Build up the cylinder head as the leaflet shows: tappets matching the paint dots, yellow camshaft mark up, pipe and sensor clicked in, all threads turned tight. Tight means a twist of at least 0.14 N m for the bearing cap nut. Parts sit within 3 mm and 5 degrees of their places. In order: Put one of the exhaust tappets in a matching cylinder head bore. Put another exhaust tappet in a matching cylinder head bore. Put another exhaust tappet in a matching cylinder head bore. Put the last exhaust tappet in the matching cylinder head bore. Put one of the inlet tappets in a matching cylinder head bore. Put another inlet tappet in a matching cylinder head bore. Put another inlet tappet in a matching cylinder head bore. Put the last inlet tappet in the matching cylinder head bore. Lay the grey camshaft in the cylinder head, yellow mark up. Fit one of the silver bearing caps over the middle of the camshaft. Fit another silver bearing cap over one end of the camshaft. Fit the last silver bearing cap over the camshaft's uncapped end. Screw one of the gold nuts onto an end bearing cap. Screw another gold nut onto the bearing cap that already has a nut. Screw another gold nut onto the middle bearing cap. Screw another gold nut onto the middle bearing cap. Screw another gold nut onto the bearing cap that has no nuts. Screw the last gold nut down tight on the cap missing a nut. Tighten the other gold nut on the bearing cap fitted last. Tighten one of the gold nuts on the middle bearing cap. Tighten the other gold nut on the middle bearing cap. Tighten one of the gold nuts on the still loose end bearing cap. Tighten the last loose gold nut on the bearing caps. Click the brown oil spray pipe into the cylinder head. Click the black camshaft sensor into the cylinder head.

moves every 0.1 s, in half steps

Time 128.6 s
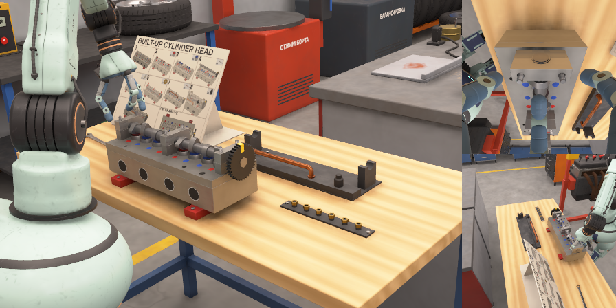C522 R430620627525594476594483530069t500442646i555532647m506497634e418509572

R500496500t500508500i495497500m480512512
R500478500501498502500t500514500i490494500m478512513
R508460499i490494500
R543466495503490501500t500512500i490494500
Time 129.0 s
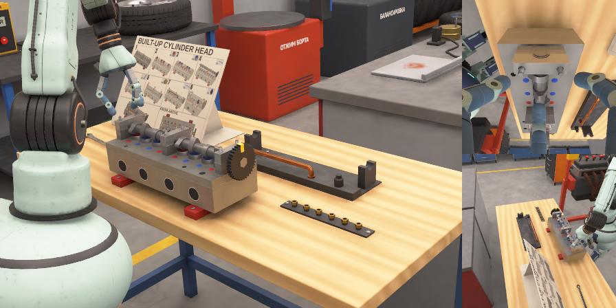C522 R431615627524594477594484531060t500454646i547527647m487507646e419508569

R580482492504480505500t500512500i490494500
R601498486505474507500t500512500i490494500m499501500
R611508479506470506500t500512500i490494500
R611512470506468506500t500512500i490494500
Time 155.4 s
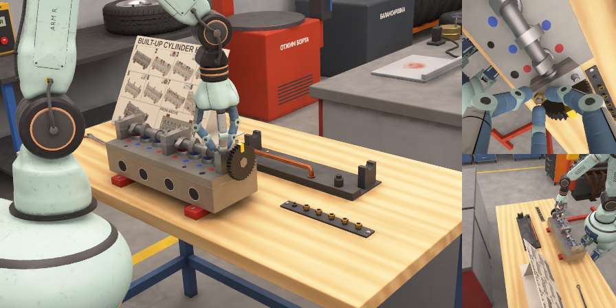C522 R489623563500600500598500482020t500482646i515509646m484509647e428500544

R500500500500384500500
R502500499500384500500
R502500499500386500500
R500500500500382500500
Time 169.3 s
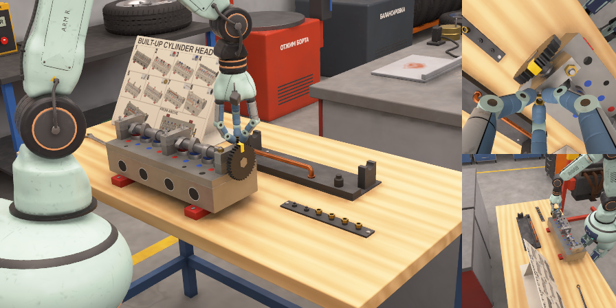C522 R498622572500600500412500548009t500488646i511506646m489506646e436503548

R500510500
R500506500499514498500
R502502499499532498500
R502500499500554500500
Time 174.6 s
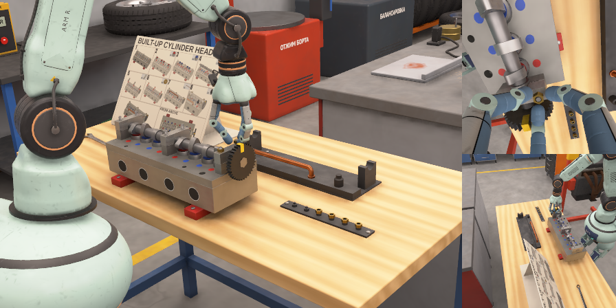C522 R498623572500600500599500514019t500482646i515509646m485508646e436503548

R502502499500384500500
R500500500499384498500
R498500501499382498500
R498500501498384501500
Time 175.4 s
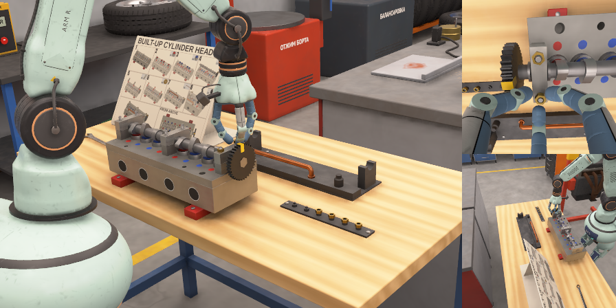C522 R498623572500600500465500594020t500482646i515509646m484509646e436503548

R500500500499382498500
R500500500498384501500
R500500500498392501500
R500500500500432500500
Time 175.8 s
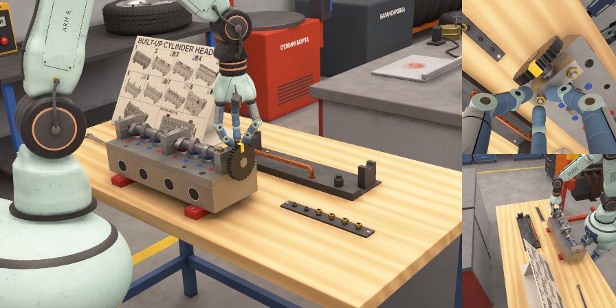C522 R498623572500600500408500539020t500482646i515509646m484509646e436503548

hold
R500500500500496500500
hold
hold
R498500501t500504500i496498500m504498500
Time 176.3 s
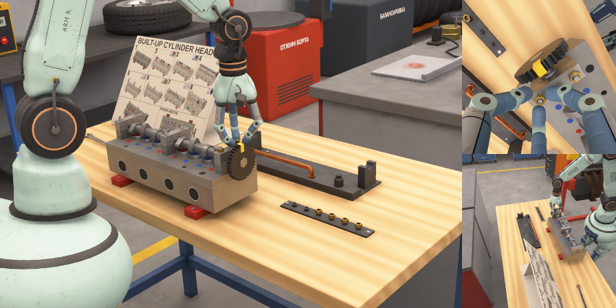C522 R498623572500600500406500535020t500482646i515509646m484509646e436503548

R495498504
Rt500504500i496498500m504498500
R500500500500508500500t500501500i498499499m502499499
R500500500500550500500t500503498i496497497m504497497
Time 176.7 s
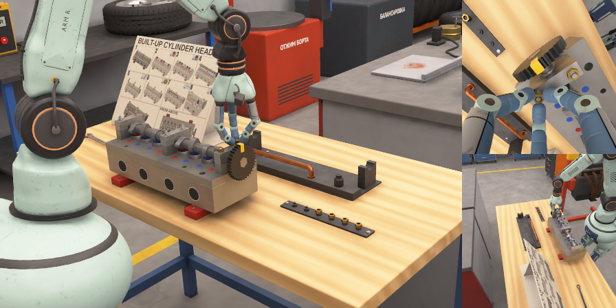C522 R498623573500600500407500537012t500486647i512507647m488507646e436503548

R500500500500594500500i497498498m503498498
R500500500500614500500t500503499i496498499m503498499
R500500500502618499500i496499499
R500500500502618499500
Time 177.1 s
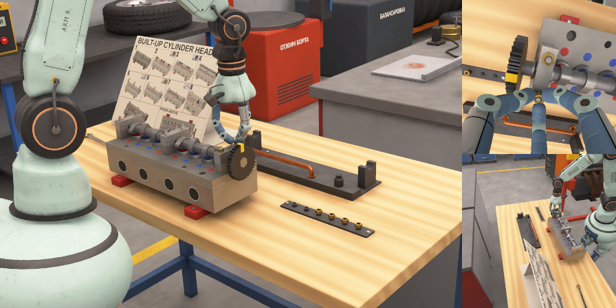C522 R498623573500600500462500593010t500486646i511506646m489506646e436503548

R500500500501616502500
R500500500501616502500t500503498m503498498
R500502500500618500500
R498500501500616500500t500503499
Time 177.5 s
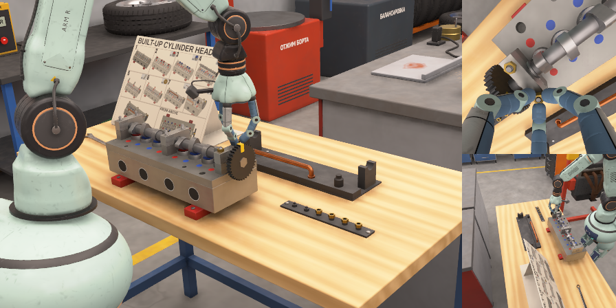C522 R498623573500600500548500588010t500486646i511506646m489506646e436503548

R498500501500618500500
R500500500500616500500
R500500500503618501500
R500500500502618499500
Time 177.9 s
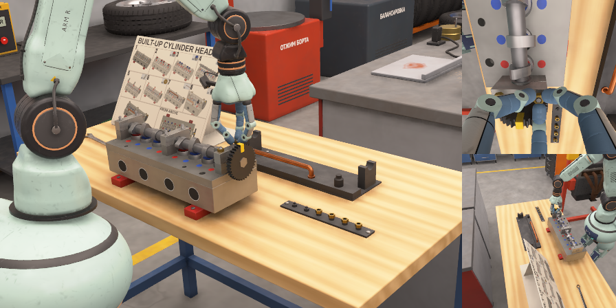C522 R498623573500600500599500517010t500487646i511507646m489507646e436503548

R500500500500618500500
R498500501500616500500
R500500500500616500500
R500500500502618499500
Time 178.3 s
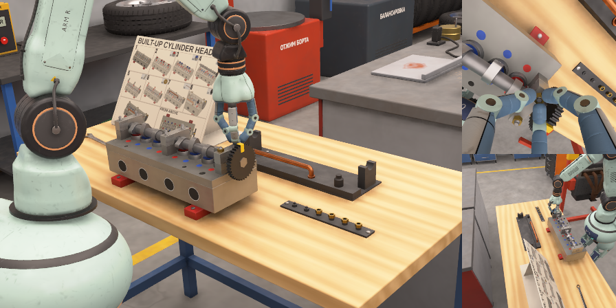C522 R498623573500600499575499434010t500487646i511507646m489507646e436503548

R498500501502618499500i496498498m504496498
R498500501500618500500
R500500500501618502500
R500500500500618500500
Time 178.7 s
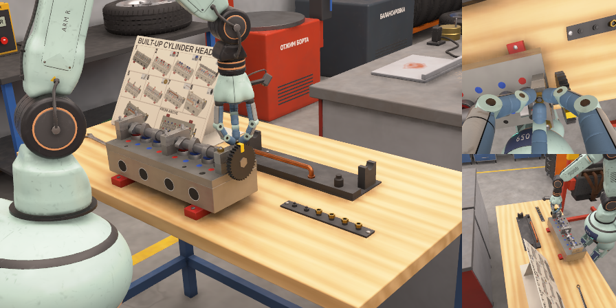C522 R498623573500600500495500400009t500487646i511507646m489507646e436503548

R498500501500618500500
R499500503502616499500i495498498
R500502500500610500500m502498499
R500500500500568500500
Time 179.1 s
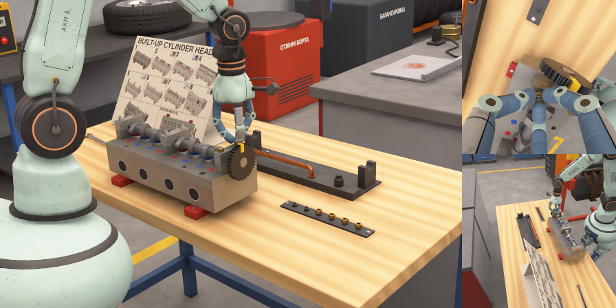C522 R498623573500600500420500439009t500487646i511507646m490506646e436503548

hold
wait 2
Rt500501500i497499499m501499500
Rt500501500i501500500m501500500
Rt500498500i502501500m498501500
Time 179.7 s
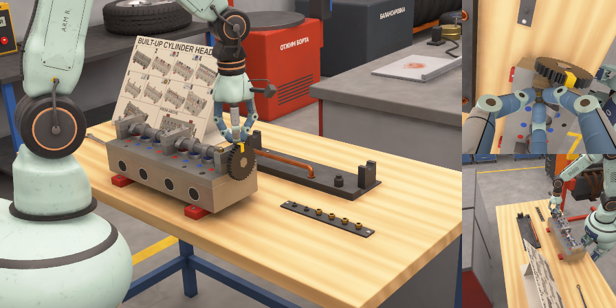C522 R498622573500600500415500448010t500487647i512507647m489507646e436503548

Rt500496500i503502500m497502500
R500502500
Ri502501500
Rm498501500
hold
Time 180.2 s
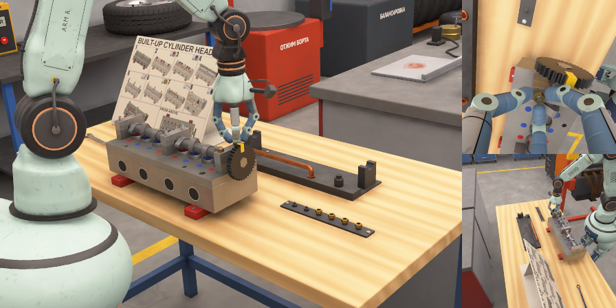C522 R498623573500600500415500448017t500483647i515509647m486508646e436503548

R500500500500474500500t500499500
R500502500500428500500
R500502500500394500500
R500500500500384500500
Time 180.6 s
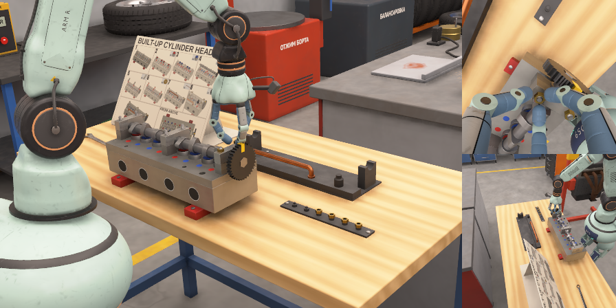C522 R498623573500600500448500415018t500482647i514508646m485509646e436503548

R500500500500382500500
R500500500500386500500
R500500500499384498500
R500500500499382498500
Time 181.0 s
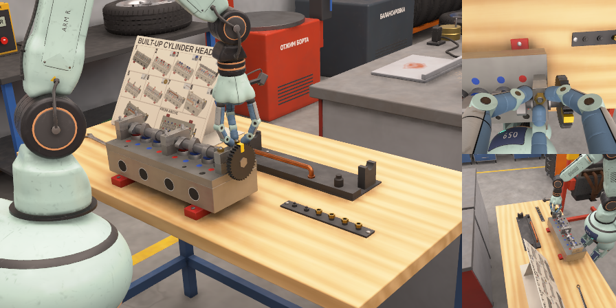C522 R498623573500600500534500406019t500482647i515508647m485509646e436503548

R500500500500384500500
R500500500498384501500
R500500500498384501500
R500500500500384500500
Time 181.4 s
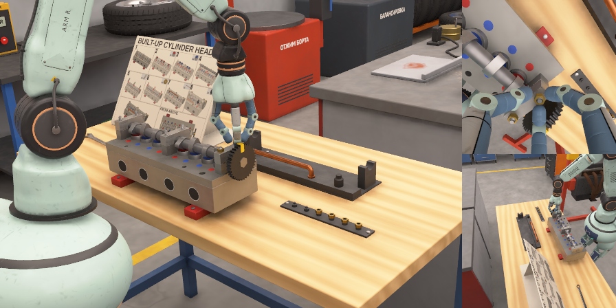C522 R498623573500600499594500467019t500482647i515508647m485509646e436503548

R502500499500384500500
R500500500500382500500m499501501
R500502500500382500500
R500500500500384500500
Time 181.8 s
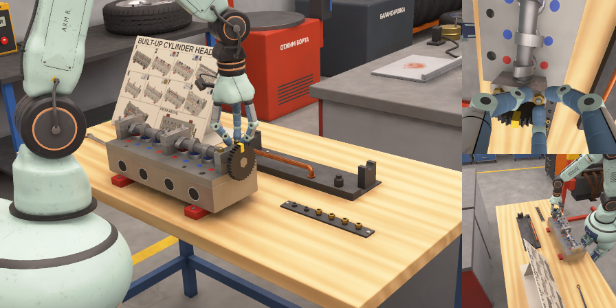C522 R498623573500600500585500552019t500482646i515508647m485509647e436503548

R500500500498382501500
R500500500499384498500
R500500500500384500500
R500500500498386501500
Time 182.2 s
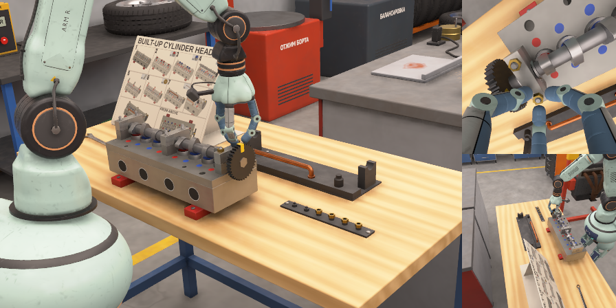C522 R498623573500600500513500599019t500482646i515508647m484509647e436503548

R500500500500384500500
R500500500500382500500
R500500500499382498500
R501500502499382498500
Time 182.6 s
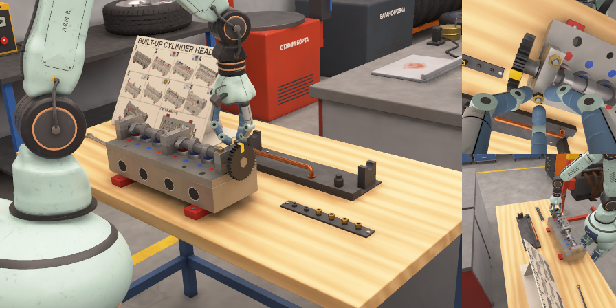C522 R498623573500600500431500572019t500482646i515508647m484509647e436503548

R500500500500410500500
R500500500500456500500
hold
hold
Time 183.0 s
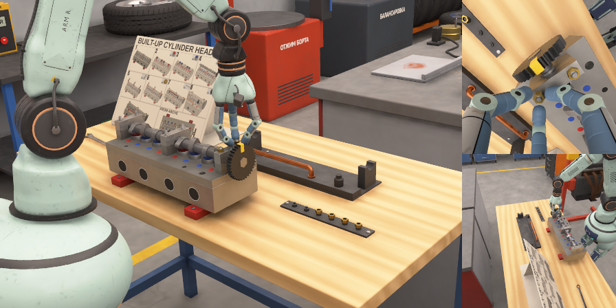C522 R498623573500600500408500538019t500482646i515508647m484509647e436503548

Rt500505500i496498500m505497500
hold
Rt500505500i495498500m505497500
Rt500502499i497498498m503498498
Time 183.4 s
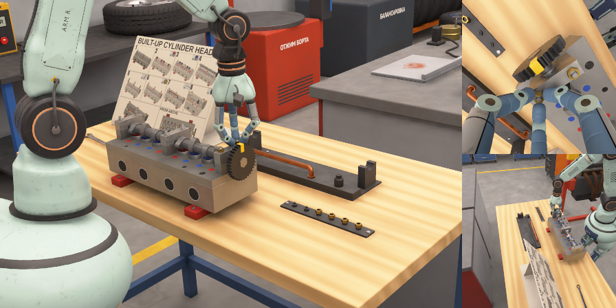C522 R498623573500600500408500538012t500486647i512507647m488507647e436503548

R500502500500508500500t500503498i495497497m505497497
R500502500500550500500
R500500500500594500500t500504499
R500500500500614500500
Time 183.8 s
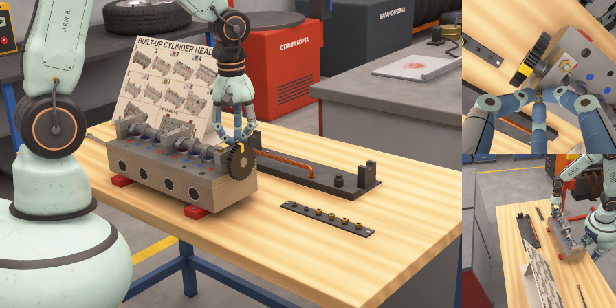C522 R498623573501600500428501569010t500486646i512506646m490506646e436503548

R500500500501616502500
R500500500501616502500t500504498i495498498
R498500501500616500500m504497498
R498500501500616500500
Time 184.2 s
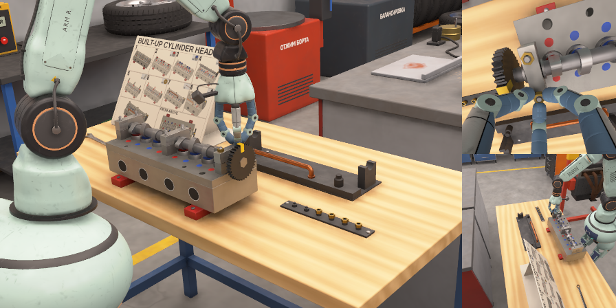C522 R499623573501600499507500600011t500484647i513507647m491506646e436503548

R494500500503620501500i493497497
R488502502501620502500
R481502507501620504500
R478502515501622504500
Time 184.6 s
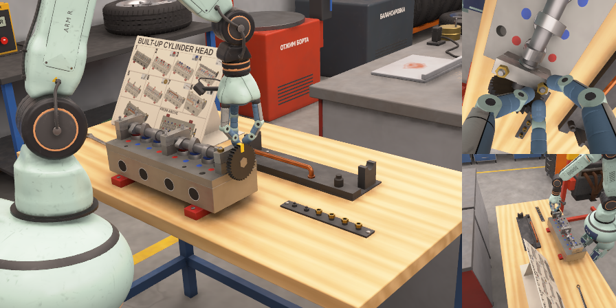C522 R501623570502600499581499558018t500486647i530502650m494504644e436503548

R476502522503622503500
R479500529503624503500
R489500528501622502500
R502502506501622502500i490504498m503498499
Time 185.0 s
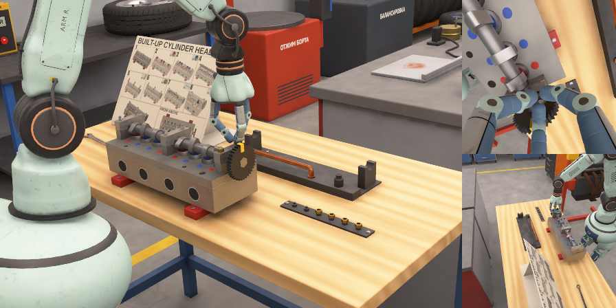C522 R497622573501600499596499472007t500490645i510503645m488507646e435503548

R502506499503618501500i496500499
R500504500502616499500i496501499m505497498
R499504503500618500500
R500506500501618502500m503497499
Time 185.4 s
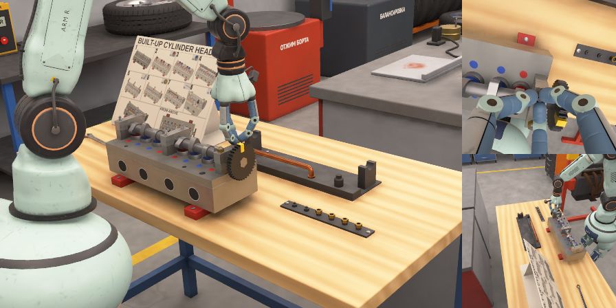C522 R498622573500600499538499408006t500490645i510503645m490507646e436503548

R500506500503616501500m502496499
R498504501500616500500
R498504501500618500500i496500499
R500506500500618500500
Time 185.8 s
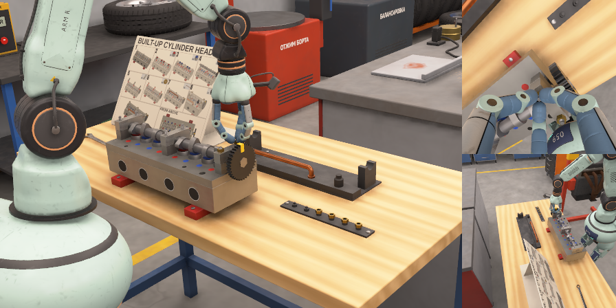C522 R498622573500600500452500412005t500489645i510503645m490506646e436503548

R500506500500608500500
R499506503500566500500t500502499
R499506503500522500500i497500499
hold
